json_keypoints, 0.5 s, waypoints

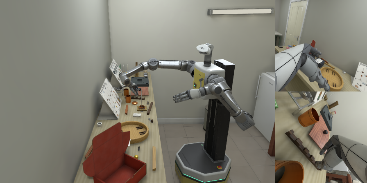R 640 -304 51, -47 19 -86, -37 -93 0, 15, tips 15 28 134, 16 72 136, 7 47 80, -11 44 71. L 479 434 308, 70 -51 -50, -69 -67 -28, 104, tips 9 10 133, 25 -112 135, 6 -113 135, -11 -113 131. Base. Camera 1036 1835 948, -17 -91 -37, -98 19 -2
{"right": {"points": [696.5, -326.1, 154.3, 646.8, -287.4, 50.6, 633.7, -320.1, 50.7], "thumb": [14.9, 28.2, 134.5], "index": [16.0, 72.4, 135.9], "middle": [7.0, 46.7, 80.5], "ring": [-10.9, 43.7, 71.4]}, "left": {"points": [395.8, 495.0, 368.8, 436.7, 392.5, 291.0, 522.1, 475.1, 325.4], "thumb": [8.8, 9.9, 133.1], "index": [24.9, -112.5, 134.8], "middle": [6.5, -112.5, 135.3], "ring": [-11.4, -113.2, 131.3]}, "base": [0.0, 0.0, 0.000]}

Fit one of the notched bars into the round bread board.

{"right": {"points": [702.6, -322.3, 142.1, 653.2, -284.3, 38.1, 640.4, -317.0, 38.1], "thumb": [14.8, 28.1, 134.1], "index": [16.6, 71.9, 134.9], "middle": [7.1, 46.7, 80.5], "ring": [-10.9, 43.7, 71.0]}, "left": {"points": [395.5, 495.2, 368.6, 436.4, 392.7, 290.9, 521.9, 475.2, 325.5]}}
